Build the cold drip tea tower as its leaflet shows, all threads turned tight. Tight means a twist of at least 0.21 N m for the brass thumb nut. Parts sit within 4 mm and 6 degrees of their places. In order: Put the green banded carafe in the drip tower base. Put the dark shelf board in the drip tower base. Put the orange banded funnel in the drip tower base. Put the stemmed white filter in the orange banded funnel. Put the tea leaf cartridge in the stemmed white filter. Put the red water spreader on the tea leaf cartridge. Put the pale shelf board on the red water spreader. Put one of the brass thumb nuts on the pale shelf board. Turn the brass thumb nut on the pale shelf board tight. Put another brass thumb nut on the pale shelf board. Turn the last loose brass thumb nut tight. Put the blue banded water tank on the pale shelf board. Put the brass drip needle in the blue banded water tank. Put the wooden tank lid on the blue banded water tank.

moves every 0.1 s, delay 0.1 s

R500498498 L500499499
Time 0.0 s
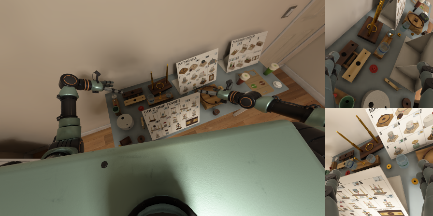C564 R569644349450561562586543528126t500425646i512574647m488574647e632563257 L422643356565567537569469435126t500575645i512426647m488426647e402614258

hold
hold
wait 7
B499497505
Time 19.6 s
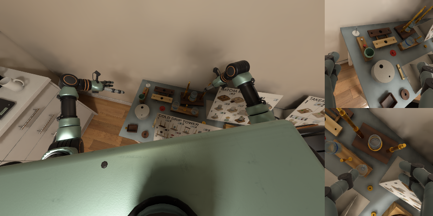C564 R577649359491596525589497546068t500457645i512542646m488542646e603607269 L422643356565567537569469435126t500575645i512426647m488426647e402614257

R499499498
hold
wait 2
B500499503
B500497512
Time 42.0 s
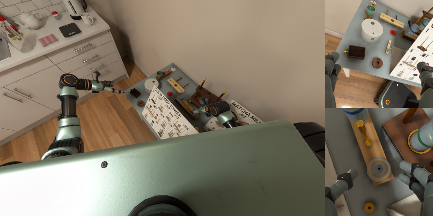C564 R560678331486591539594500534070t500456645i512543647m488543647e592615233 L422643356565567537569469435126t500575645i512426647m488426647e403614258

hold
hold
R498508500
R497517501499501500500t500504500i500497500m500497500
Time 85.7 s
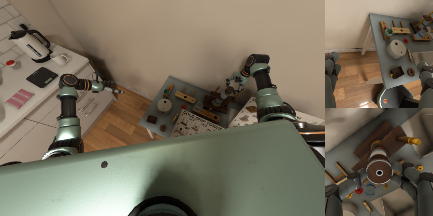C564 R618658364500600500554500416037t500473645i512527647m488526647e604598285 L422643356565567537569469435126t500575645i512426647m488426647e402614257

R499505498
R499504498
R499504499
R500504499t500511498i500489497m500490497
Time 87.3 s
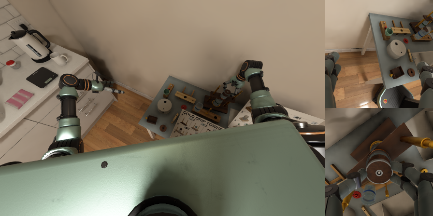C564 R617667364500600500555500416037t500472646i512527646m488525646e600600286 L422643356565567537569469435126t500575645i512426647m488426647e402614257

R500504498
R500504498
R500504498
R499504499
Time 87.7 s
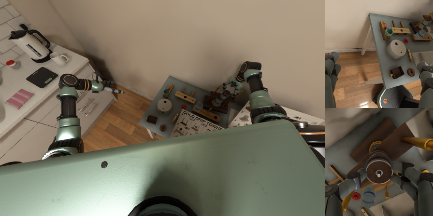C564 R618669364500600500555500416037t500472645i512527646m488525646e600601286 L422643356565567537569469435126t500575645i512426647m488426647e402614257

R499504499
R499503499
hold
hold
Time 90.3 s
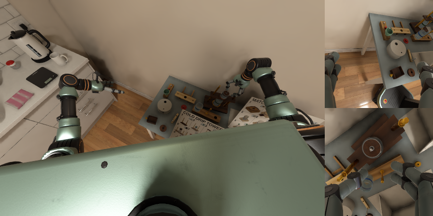C564 R612654354501600504556503417036t500474646i512527646m488527647e613595271 L422643356565567537569469435126t500575645i512426647m488426647e402614257

R447509487507496502500t500509498i500495499m500494499
R444513499507497502500t500499500i500499500m500499500
R443515503506497501500
R445514504506497500500t500495501
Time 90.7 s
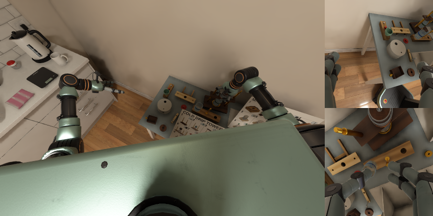C564 R592657348499599514560511421026t500479645i512523646m488522646e612600263 L422643356565567537569469435126t500575645i512426647m488426647e402614258

R445515502507497500500
R445514502507496500500
R445515503507496500500
R449519507506497500500
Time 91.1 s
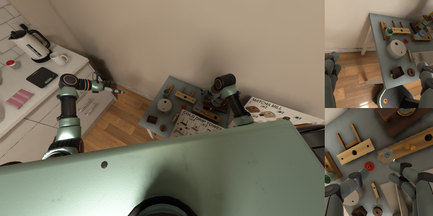C564 R569663349498597522564518425032t500475645i512524646m488523647e590617260 L422643356565567537569469435126t500575645i512426647m488426647e402614257

R454527510505497500500
R461535512
R471541511500498500500
R483548508493499500500
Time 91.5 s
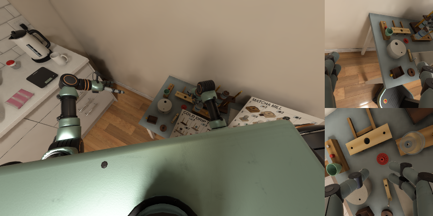C564 R550674354498596528567523429032t500475645i512524646m488523647e566625259 L422643356565567537569469435126t500575645i512426647m488426647e403614258

R493551504486499499500
R499550502484500499500
R501543501486500499500
R501534500489500499500
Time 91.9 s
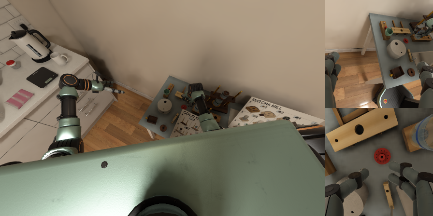C564 R545695356498599513568511428032t500475645i512524646m488523647e557624271 L422643356565567537569469435126t500575645i512426647m488426647e403614257

R500525499491500499500
R500513498
hold
R501499498
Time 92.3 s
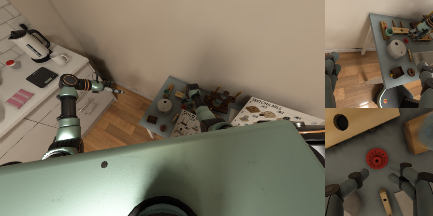C564 R545706356499600500568500427032t500475645i512524646m488523647e554620281 L422643356565567537569469435126t500575645i512426647m488426647e403614257

hold
hold
hold
hold
R501499500
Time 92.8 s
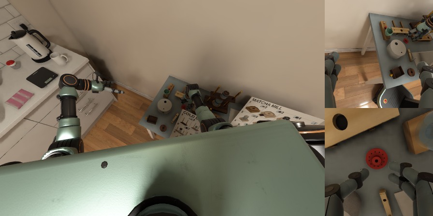C564 R545706356499600500568501427032t500475645i512524646m488523647e554620281 L422643356565567537569469435126t500575645i512426647m488426647e403614257

hold
hold
hold
R501507500
R501514502500500499500t500504500i500497500m500497500
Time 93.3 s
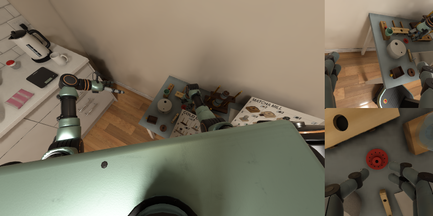C564 R545706356499600500568501427032t500475645i512524646m488523647e554620282 L422643356565567537569469435126t500575645i512426647m488426647e403614257

R500519503t500503499i500498499
R499519504t500503500i500498500
R500516502500500500500t500503499i500498500m500497499
R500511500t500507498i500495499m500495498
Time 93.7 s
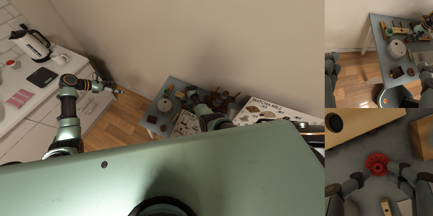C564 R545714357500600500568500427027t500478645i512522646m488521647e553617288 L422643356565567537569469435126t500575645i512426647m488426647e403614257

R501505498t500501500i500500501m500499500
Rt500498501i500500501m500502501
Ri500502501
hold
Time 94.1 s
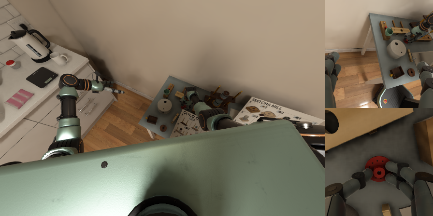C564 R546717358500600500568500427022t500480645i512519646m488519646e552615291 L422643356565567537569469435126t500575645i512426647m488426647e403614257

Rt500503500i500497500m500496500
Rt500504500i500496500
Ri500495500m500495500
Rt500504500i500495500m500496500
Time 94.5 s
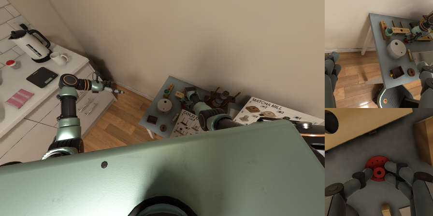C564 R546717358500600500568500427017t500482645i512516646m488516646e552615291 L422643356565567537569469435126t500575645i512426647m488426647e403614257

Rt500504500i500496500m500496500
Rt500499500i500495500m500496500
Ri500501500m500495500
Rt500503499i500499499m500499499
R500500499t500509498i500497499m500498499
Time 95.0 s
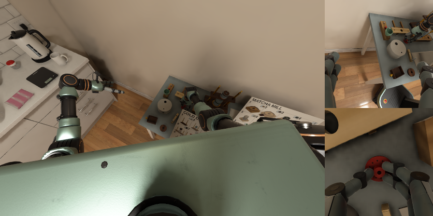C564 R546717358500600500568500427013t500482645i512513647m488512647e552615291 L422643356565567537569469435126t500575645i512426647m488426647e403614257

Rt500513496i500492498m500495498
Ri500492497m500493497
Ri500491497m500492497
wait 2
R500490499m500493498
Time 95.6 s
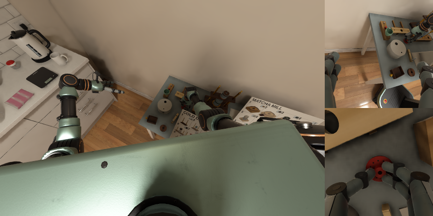C564 R546717358500600500568500427010t500486645i512513646m488512646e552615291 L422643356565567537569469435126t500575645i512426647m488426647e403614257

R500480499
R501469499502500500500
R501464498505500500500
R501459498509500501500
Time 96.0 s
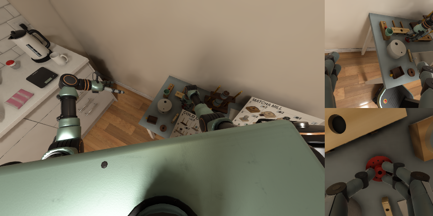C564 R545710358500600501568500427010t500486645i512513646m488512646e553618285 L422643356565567537569469435126t500575645i512426647m488426647e403614257

R501456498512500501500
R501451497514500502500
R501448497516500502500
R511450497513500501500
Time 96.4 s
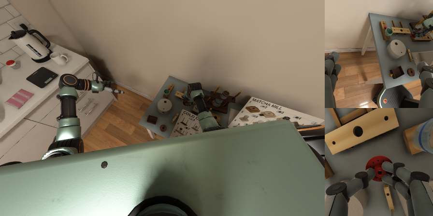C564 R546689357499598519568515428010t500486645i512513646m488512646e558625266 L422643356565567537569469435126t500575645i512426647m488426647e403614257

R527461497507500500500
R542471497500500500500
R551477498495500500500
R556478499492500500500
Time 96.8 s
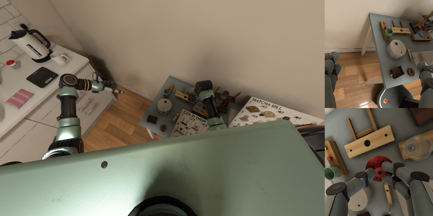C564 R557675357498596526568520429010t500486645i512513646m488512646e575623263 L422643356565567537569469435126t500575645i512426647m488426647e403614258

R556477499492500500500
R554477499492500500500
R554477498492500499500
R553477498492500499500
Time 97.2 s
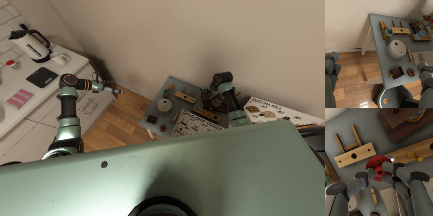C564 R576667356498599517568513428010t500486645i512513646m488512646e590615267 L422643356565567537569469435126t500575645i512426647m488426647e402614257

R552478499492500499500
R551482501492500499500
R546491504493500500500
R538498507495500500500
